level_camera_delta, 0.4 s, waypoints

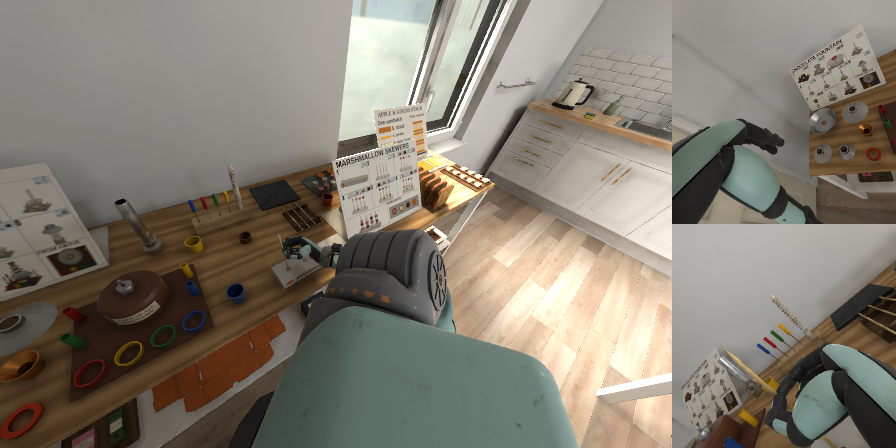R -106 504 400, -92 -2 -40, -40 8 91, 0, tips 16 32 90, 17 43 91, 5 37 56. L -398 99 -112, 0 100 0, 95 0 -30, 81, tips 13 10 103, 18 -89 104, 3 -90 105. Base. Head -73 42. Camera 618, 7 69 72, 100 -10 0

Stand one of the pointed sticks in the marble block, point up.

R504503498502500506500t499503499i499498499m500500501 L500500500
